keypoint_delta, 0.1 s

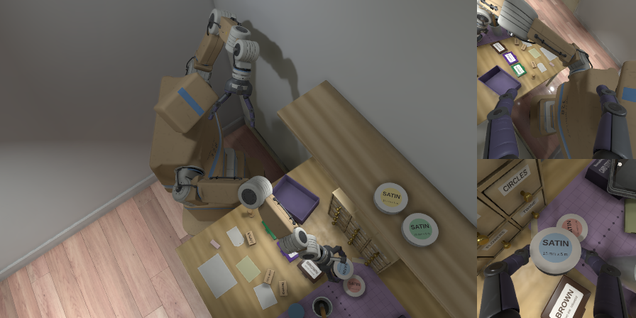R 158 1436 204, 52 83 -18, -33 0 -94, 65, tips 0 -44 146, 0 38 146. L -191 1054 652, -31 71 -63, -94 -34 9, 126, tips 0 75 146, 0 -74 147. Camera 1518, -14 89 42, 99 16 0

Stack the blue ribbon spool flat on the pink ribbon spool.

R517510481497499468492498502t500503500i500495499 L500500500
